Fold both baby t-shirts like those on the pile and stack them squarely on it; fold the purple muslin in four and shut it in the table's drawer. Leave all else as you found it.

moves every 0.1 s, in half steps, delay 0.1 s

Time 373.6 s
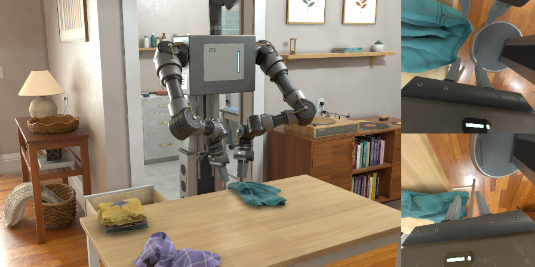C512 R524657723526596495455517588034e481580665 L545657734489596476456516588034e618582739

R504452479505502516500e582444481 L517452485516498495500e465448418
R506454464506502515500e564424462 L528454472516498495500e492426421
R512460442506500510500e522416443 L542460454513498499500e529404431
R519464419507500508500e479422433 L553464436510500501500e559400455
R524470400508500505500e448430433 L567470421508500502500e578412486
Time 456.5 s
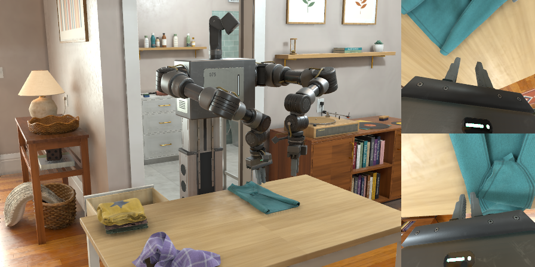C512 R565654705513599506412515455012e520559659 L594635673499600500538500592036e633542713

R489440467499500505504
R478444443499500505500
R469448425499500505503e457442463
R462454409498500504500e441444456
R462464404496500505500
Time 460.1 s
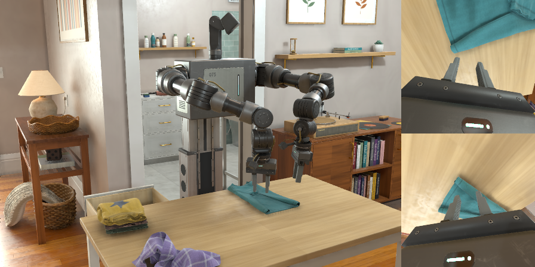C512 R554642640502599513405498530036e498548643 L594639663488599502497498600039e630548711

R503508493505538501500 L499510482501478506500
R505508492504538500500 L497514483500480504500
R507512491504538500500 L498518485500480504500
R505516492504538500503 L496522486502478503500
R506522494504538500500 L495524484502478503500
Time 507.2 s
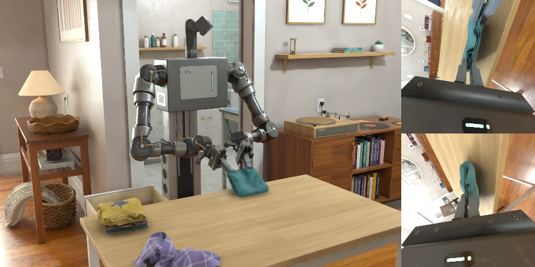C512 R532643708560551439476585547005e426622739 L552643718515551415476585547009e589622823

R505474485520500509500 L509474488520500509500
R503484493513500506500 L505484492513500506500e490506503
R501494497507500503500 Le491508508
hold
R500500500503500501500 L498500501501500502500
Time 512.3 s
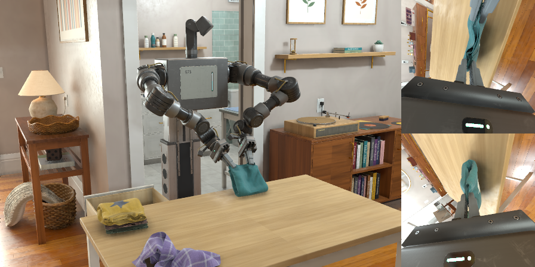C512 R534638705557562446471577557005e453560696 L554638716511562422471577557009e607558775

hold
hold
hold
R503496498501500502500 L502496499503500501500
R504492495507500503500 L502492496507500503500
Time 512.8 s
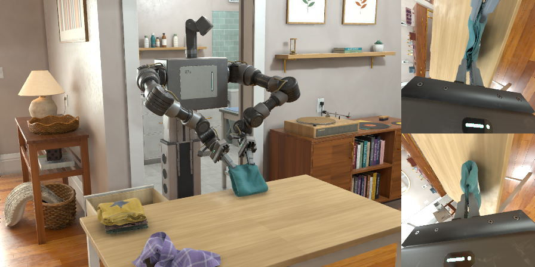C512 R533638705557562446471576557005e453560696 L554638716511562422471577557009e607558775

R506486490513500506500 L504486491512500504500
R506480487517500509500 L505480485517500509500
R506474483521500511500 L508472482523500512500
R508468482526500512500 L512468481526498512500
R509466480528500516500 L512466481529498513500
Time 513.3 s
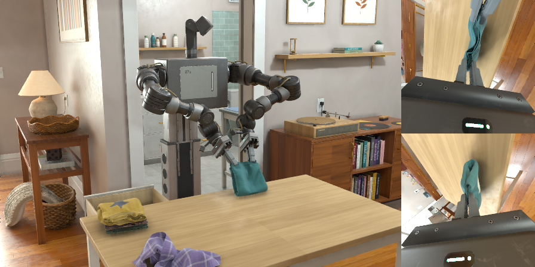C512 R535634702553572455466567566005e451559695 L555633713506573431466566567009e609556777

R509464480528500516500 L510464482529500513500
R509462483527500514500 L509462483529500513500
R507460484527502514500 L508462486527500514500
R507460484527500514500 L507460484527500514500
R507460484529500513500 L507458484527500514500
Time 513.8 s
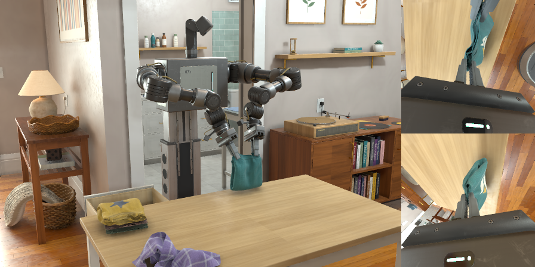C512 R537625698542586473459545579005e453547694 L558624709497587450459544580009e609545775

R508458486529500513500 L508458486529500513500
R507458489527500514500 L506458487529500513500e483458487
R506454490527500514500 L503456489526500512500e480456486
R500452493526500512500 L499454491524500513500
R489450490523500512500 L488450491523500512500
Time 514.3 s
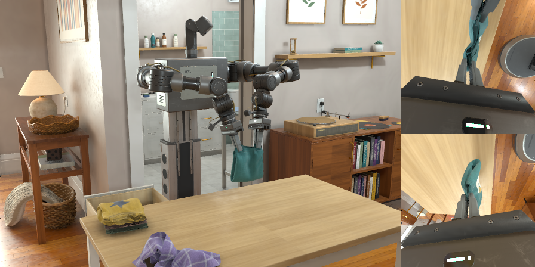C512 R539614695532595494455520587005e456538695 L560614706486595471455520587009e606535772

R477450488521500511500 L476448487520500509500
R468452486518500510500e492456502 L466450485518500508500
R464456487516500507500e487456501 L464454487516500507500
R472466491510500506500e489464502 L472468491510500506500
R481478495508500505500e495470503 L483478494507500503500
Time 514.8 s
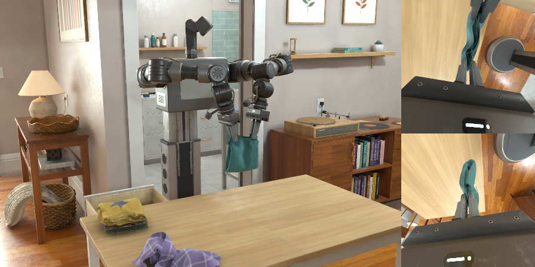C512 R532602691524596510455502589005e456527696 L552601702478597487454502589008e595526766

R492490498 L492492498504500502500
hold
hold
L500500500
hold
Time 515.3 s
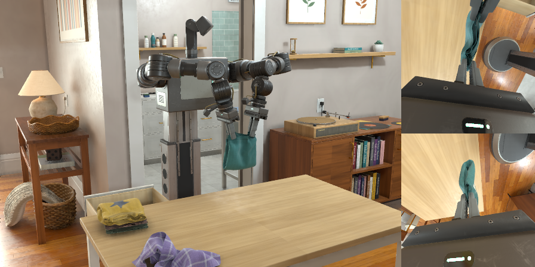C512 R531600691523597511454500589005e455524696 L552601702477597488454500589008e593525765

hold
hold
hold
hold
hold
hold
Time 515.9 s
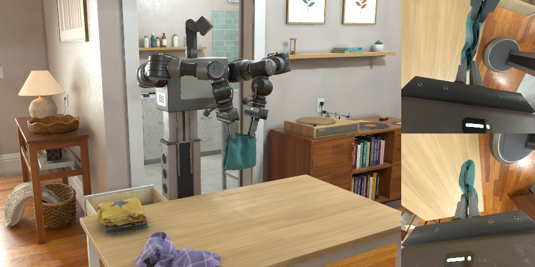C512 R531601691523597511454501589005e455524696 L552601702477597488454500589008e593525765

hold
hold
hold
B505500495
B516500484
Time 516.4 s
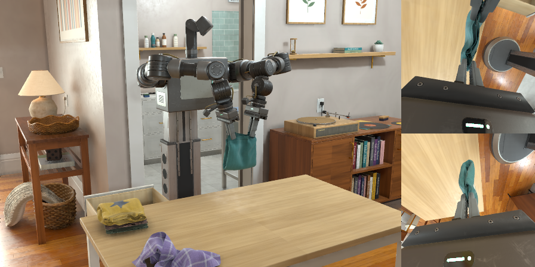C512 R531601691523597511455501589005e455524696 L552601702477597488454500589008e593525765

B530499470
R498506489 B541498458
L497506488 B550498450
B556497446
B558497443
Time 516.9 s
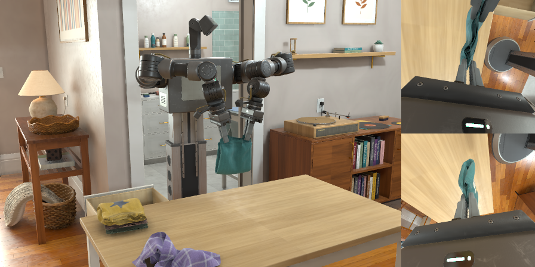C512 R519601667524597508467500594005e443524681 L541601675476597492467500594008e590525726

L498498501 B556497445
B552498449
B544498457
B532499468
B519499481
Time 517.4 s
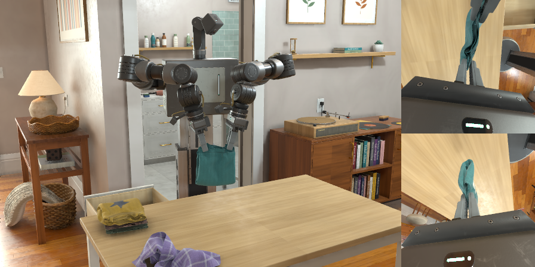C512 R499601639525597504484500599005e429524668 L522601643475597496484500599008e581525691

L504494511 B508500492
R505492513 B509500493
B518499486
B531499476
B541499470
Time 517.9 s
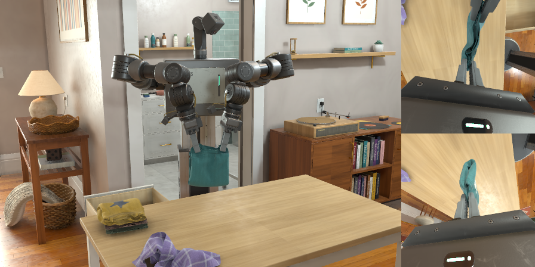C512 R493599634525597501489501599005e424524663 L516599636474597496490501599008e577525678

R493512484 B549498465
L497504495 B556498458
B560497457
B561497456
B560497455
